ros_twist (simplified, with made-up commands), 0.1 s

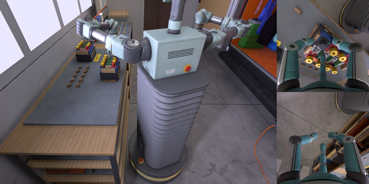R 328 -422 231, 0 0 -100, 33 94 0, 34, tips 0 -25 146, 22 12 147, -22 12 147. L 528 211 168, 0 0 -100, -69 -73 0, 60, tips 0 37 147, 32 -19 147, -34 -20 147. Base. Camera -640 439 729, 72 -27 -64, -35 -94 1

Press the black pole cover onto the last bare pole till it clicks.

right_twist: {linear: {x: 0.000, y: 0.000, z: 0.000}, angular: {x: 0.00, y: 0.00, z: 0.00}}
right_gripper: {position: 0.035}
right_thumb: {thumb_x: 0.000, thumb_y: 0.000, thumb_z: 0.000}
right_index: {index_x: 0.000, index_y: 0.000, index_z: 0.000}
right_middle: {middle_x: 0.000, middle_y: 0.000, middle_z: 0.000}
left_twist: {linear: {x: -0.072, y: 0.064, z: 0.122}, angular: {x: 0.00, y: 0.00, z: 0.00}}
left_gripper: {position: 0.061}
left_thumb: {thumb_x: 0.000, thumb_y: 0.000, thumb_z: 0.000}
left_index: {index_x: 0.000, index_y: 0.000, index_z: 0.000}
left_middle: {middle_x: 0.000, middle_y: 0.000, middle_z: 0.000}
cmd_vel: {linear: {x: 0.000, y: 0.000}, angular: {z: 0.00}}
